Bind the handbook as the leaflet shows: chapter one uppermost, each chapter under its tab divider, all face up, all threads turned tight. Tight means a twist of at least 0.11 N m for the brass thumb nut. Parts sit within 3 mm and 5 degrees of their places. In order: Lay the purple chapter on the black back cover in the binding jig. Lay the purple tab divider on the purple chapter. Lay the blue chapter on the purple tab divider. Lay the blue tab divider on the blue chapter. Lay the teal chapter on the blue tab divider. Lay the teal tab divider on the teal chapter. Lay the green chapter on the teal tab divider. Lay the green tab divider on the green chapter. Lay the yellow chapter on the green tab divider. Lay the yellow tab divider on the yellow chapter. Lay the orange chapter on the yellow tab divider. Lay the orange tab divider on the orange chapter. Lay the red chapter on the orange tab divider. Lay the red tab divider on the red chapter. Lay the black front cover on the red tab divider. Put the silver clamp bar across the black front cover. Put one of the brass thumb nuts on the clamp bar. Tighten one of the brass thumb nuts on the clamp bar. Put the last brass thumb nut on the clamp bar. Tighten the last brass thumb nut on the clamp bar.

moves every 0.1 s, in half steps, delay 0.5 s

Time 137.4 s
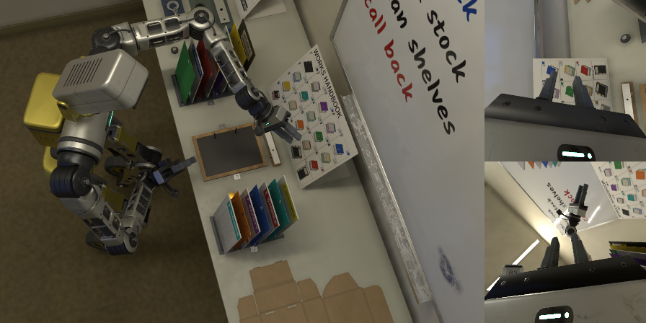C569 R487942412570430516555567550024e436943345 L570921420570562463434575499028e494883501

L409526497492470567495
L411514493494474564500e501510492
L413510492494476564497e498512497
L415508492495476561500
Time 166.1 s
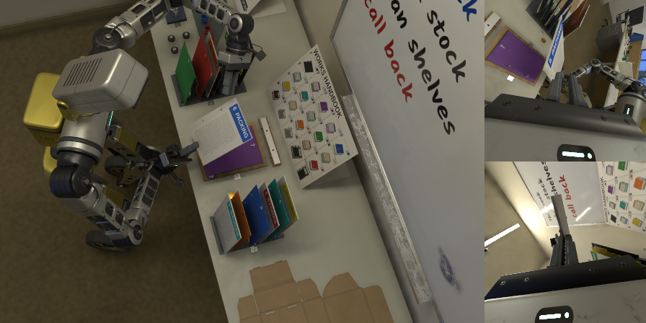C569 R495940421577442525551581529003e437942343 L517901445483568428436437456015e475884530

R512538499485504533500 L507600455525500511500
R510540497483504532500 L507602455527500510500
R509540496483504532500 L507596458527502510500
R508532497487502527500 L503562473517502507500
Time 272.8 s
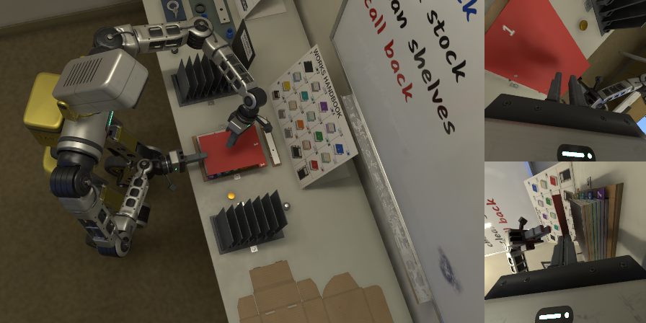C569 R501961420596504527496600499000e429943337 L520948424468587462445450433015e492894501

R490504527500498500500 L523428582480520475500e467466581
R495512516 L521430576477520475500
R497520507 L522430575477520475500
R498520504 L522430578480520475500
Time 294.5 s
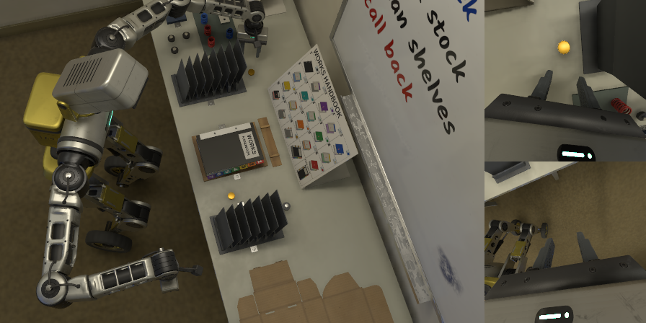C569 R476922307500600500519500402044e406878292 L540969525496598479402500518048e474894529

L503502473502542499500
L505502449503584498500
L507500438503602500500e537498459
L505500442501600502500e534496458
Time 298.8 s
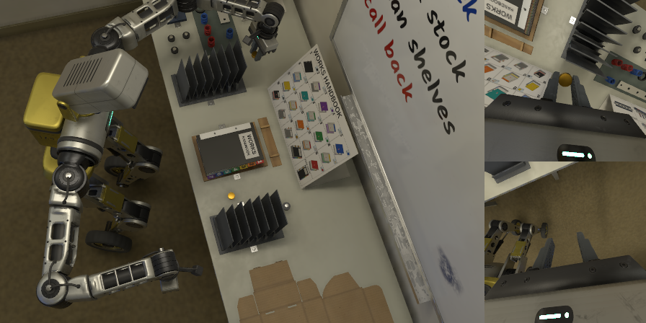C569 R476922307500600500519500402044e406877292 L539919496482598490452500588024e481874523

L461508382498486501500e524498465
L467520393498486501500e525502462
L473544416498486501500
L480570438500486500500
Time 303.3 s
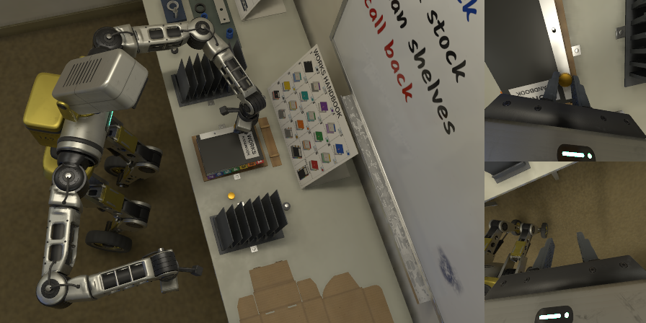C569 R475922307500600500519500402044e406878292 L527965449479598505523500597024e493893499

L500496503
L500492500
hold
hold
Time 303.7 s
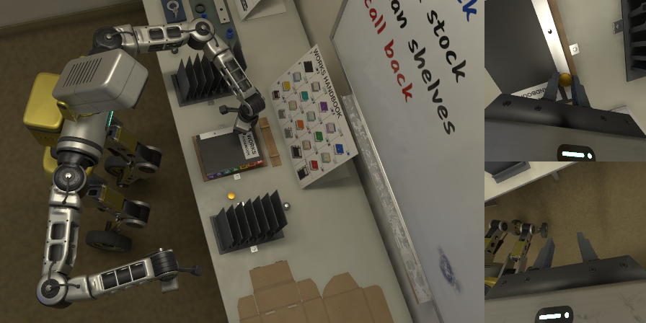C569 R475922307500600500519500402044e406878292 L527965449480598506526500596024e493893499

hold
L498500501498474501500
L497500500498446501500e496498515
L497500500500436500500
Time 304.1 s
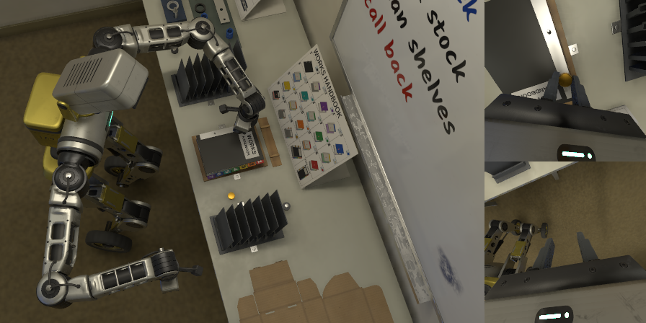C569 R476922307500600500519500402044e406878292 L527964449480598506526500596024e493892499

L500500500500436500500
L500500500500436500500
L499500498500436500500
L499500498500436500500
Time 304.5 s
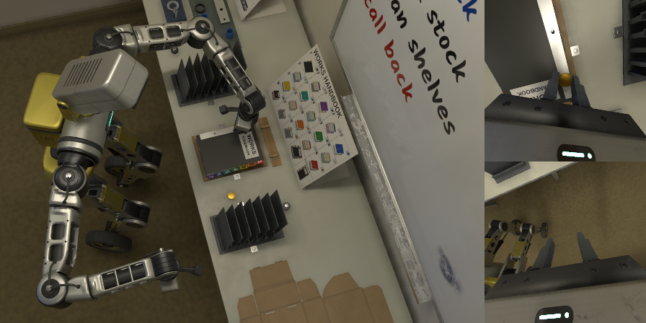C569 R476922307500600500519500402044e406878292 L527964449479598501508500600024e493892501

L500500500500436500500
L500500500498446501500e489494523
L500500500498460501500
L500500500500478500500
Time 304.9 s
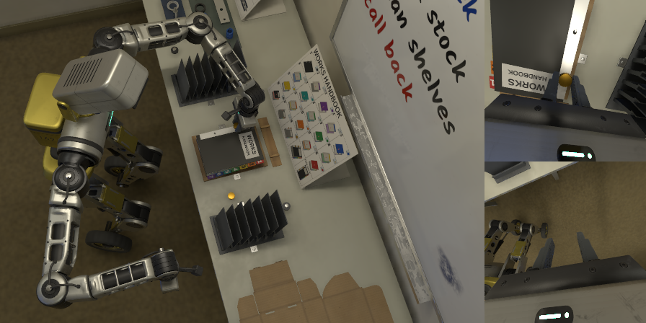C569 R476922307500600500519500402044e406878292 L527964449481598492461500592024e491893506

L500502500
L500506500
L500508500500500500500
L500508500
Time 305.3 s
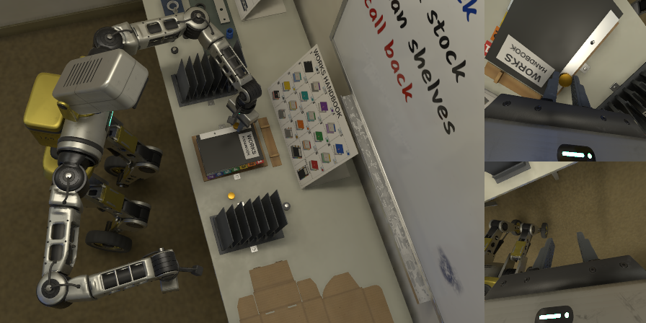C569 R476922307500600500519500402044e406878292 L527963449485598484429500570024e488893510

L500506500500502500500
L500504500502516499500
L500502500502530499500
L500502500500538500500
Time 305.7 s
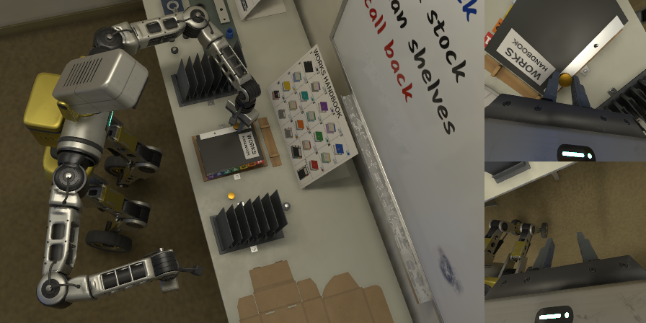C569 R476922307500600500519500402044e406878292 L527965449486598484426500567024e488893510

L500502500500540500500
L500502500500540500500
L500502500500538500500
L501502502500538500500
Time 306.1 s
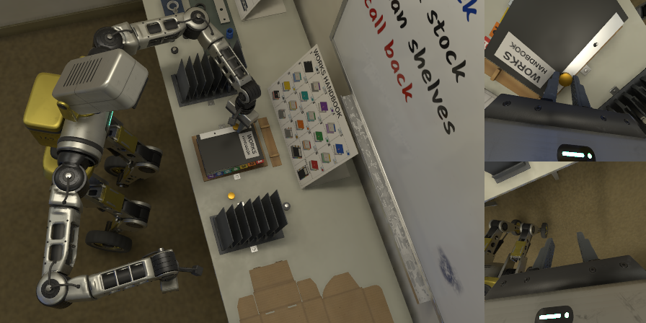C569 R475922307500600500519500402044e406878292 L526965449484598486434500575024e489894509

L501502502500540500500
L501502502500540500500
L500502500502538499500e508494484
L501502502502538499500
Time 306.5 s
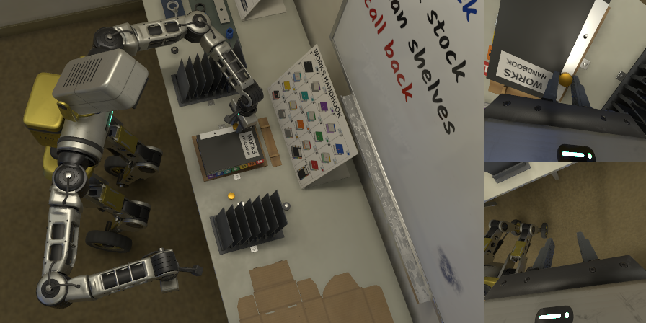C569 R475922307500600500519500402044e406878292 L526965449481598491458500591024e490894505

L501502502500538500500
L501502502500536500500
L500502500500532500500
L502502499500532500500
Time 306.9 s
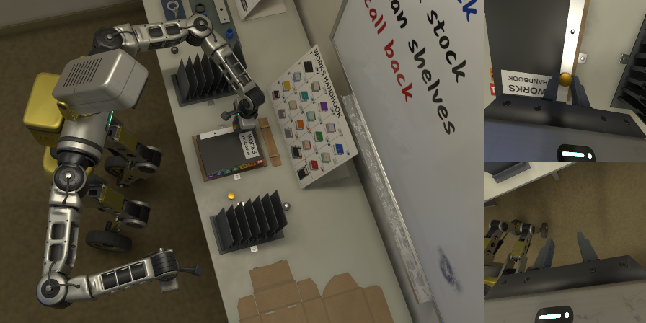C569 R475922307500600500519500402044e406878292 L526965449479598497486500599024e492893502

L502502499500530500500
L502502499500518500500
hold
hold
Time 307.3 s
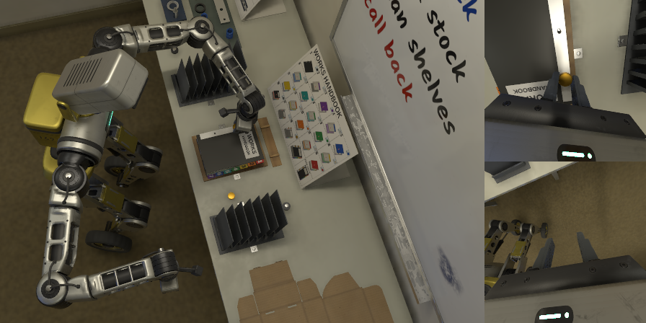C569 R475922307500600500519500402044e406878292 L526965449479598503512500599024e493893500

L502502499500500500512
hold
hold
hold
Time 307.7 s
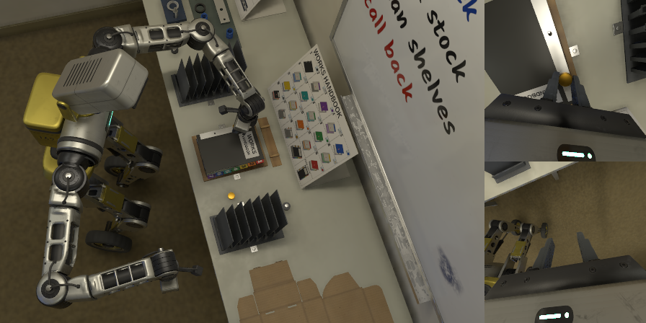C569 R475922307500600500519500402044e406878292 L526965449479598506527500596024e493893499

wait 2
L500502500499498496500
L498500501497498485500
L498500501491500474500e488488541
L499500498490500473500
L500500497494492477500
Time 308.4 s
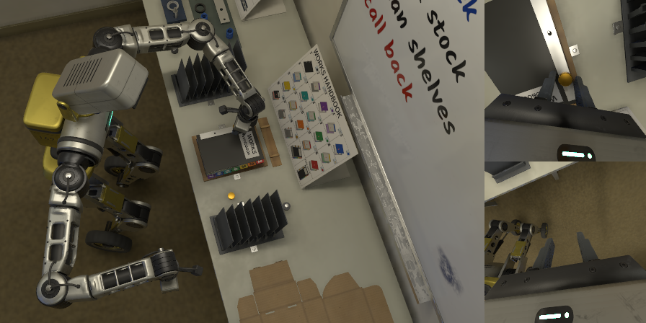C569 R476922307500600500519500402044e406878292 L527965449479598506527500596036e493893499

L500502500498454487500
L500502500499412496500
L500500500500390500500
L500500500500386500500e498504501
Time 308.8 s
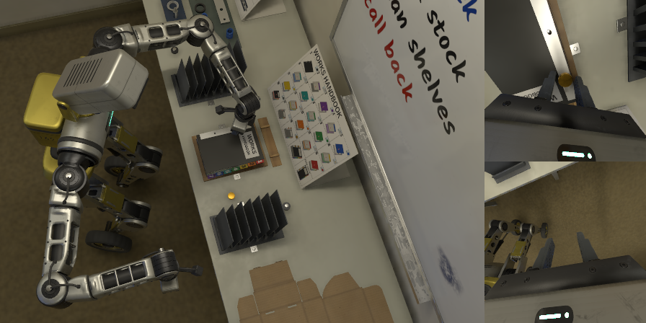C569 R476922307500600500519500402044e406878292 L527966449492600502527500596036e491891505

L500500500500386500500
L500500500500386500500
L500500500500386500500
L500500500500386500500e498504501
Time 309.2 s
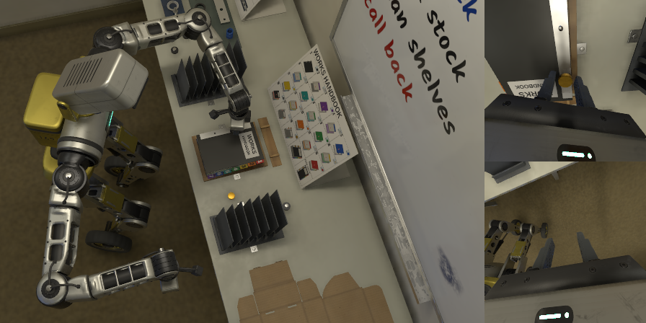C569 R476922307500600500519500402044e406878292 L526966449500600500484500599036e489893508

L500500500500386500500
L500500500500386500500
L500500500498388501500
L500500500498388501500e498506501
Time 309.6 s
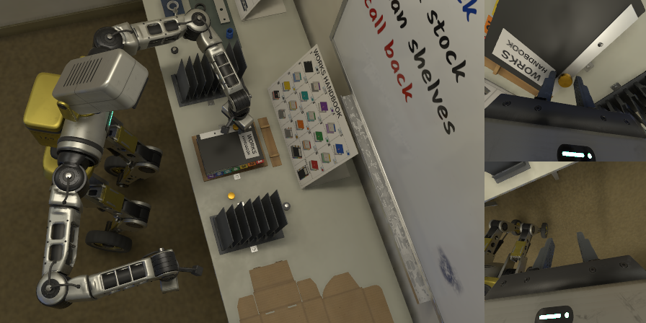C569 R476922307500600500519500402044e406878292 L526966448501600500416500554036e489895508

L500500500500386500500
L500500500500386500500
L500500500500386500500
L500500500500386500500e497508500
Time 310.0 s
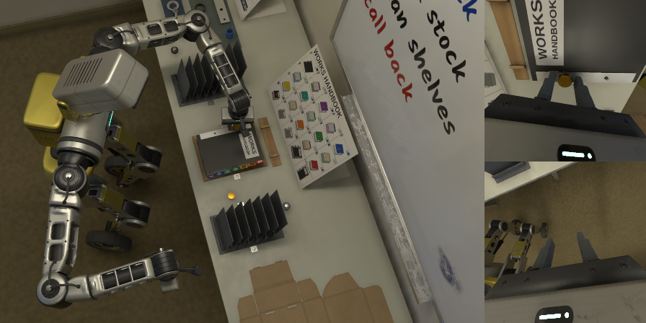C569 R476922307500600500519500402044e406878292 L526966448500600500404501473036e488896508

L500500500500386500500
L500500500500386500500
L500500500500386500500
L500500500499388498500e497508500
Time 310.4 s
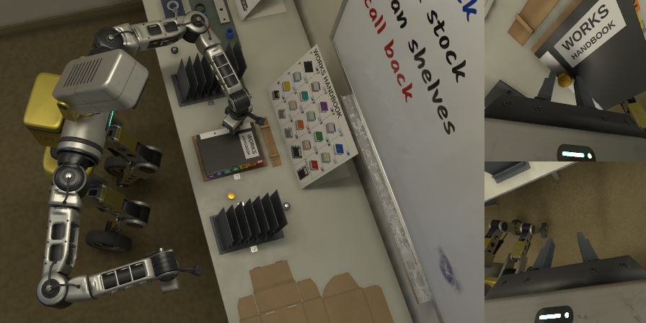C569 R476922307500600500519500402044e406878292 L526966448500600500455500411036e488898508

L500500500499388498500
L500500500498386501500
L500502500498386501500e497510500
L500500500500402500464
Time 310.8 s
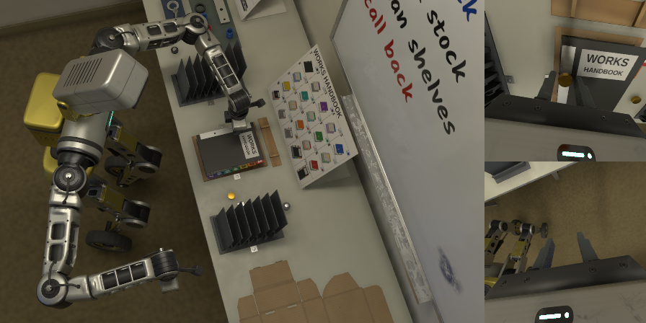C569 R476922307500600500519500402044e406878292 L527966448500600500537500407036e487901508

L500500500500480500500
L500500500500562500500
L500500500500604500500
L500500500500614500500e506484501
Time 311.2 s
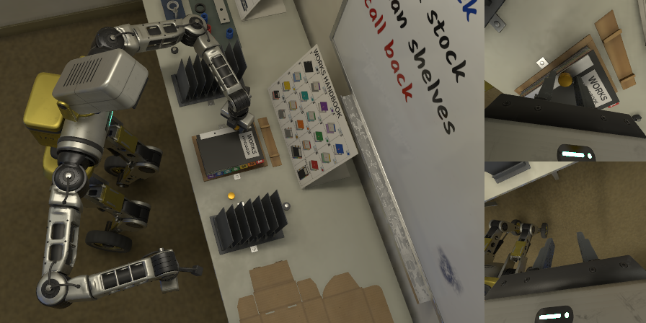C569 R476922307500600500519500402044e406878292 L526966448500600500594500465036e486903508

L500500500500614500500
L500500500500614500500
L500500500500614500500
L500500500502614499500e504486499
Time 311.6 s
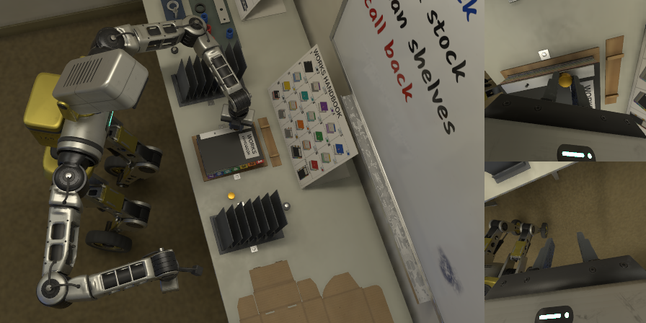C569 R476922307500600500519500402044e406878292 L527966449500600500593500463024e486902508

L500500500502614499500
L500500500500614500500
L500500500500614500500
L499500498500614500500e504488499
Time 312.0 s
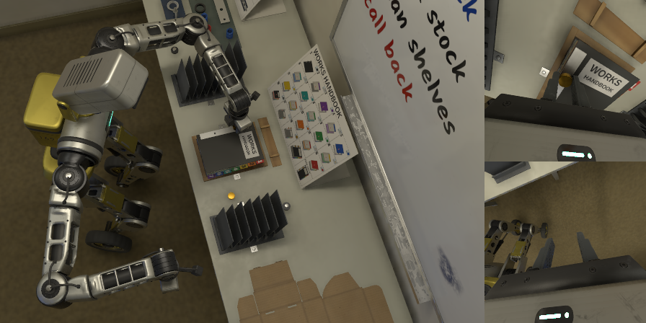C569 R476922307500600500519500402044e406878292 L527966449500600500534500406024e487900508

L499500498500614500500
L499500498502614499500
L499500498502614499500
L499498498500614500500e504486499
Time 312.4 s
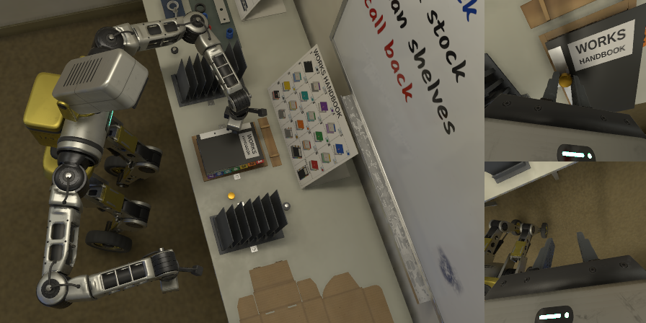C569 R476922307500600500519500402044e406878292 L527966449500600500453500412024e488898508

L499498498500614500500
L499498498500614500500
L499498498500614500500
L500498500500614500500
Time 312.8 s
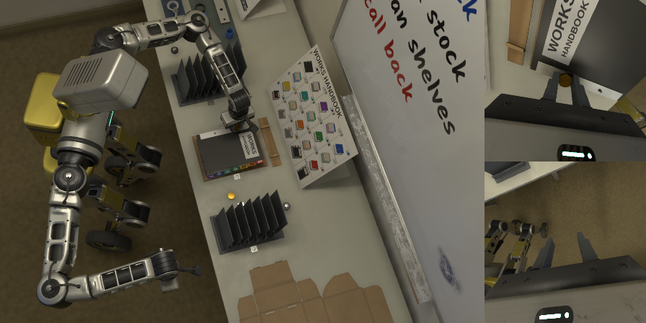C569 R476922307500600500519500402044e406878292 L527966449501600500403501476024e489896508

L500498500500614500500e503490498
L500498500502614499500
L500498500502614499500
L500498500500614500500e505488496
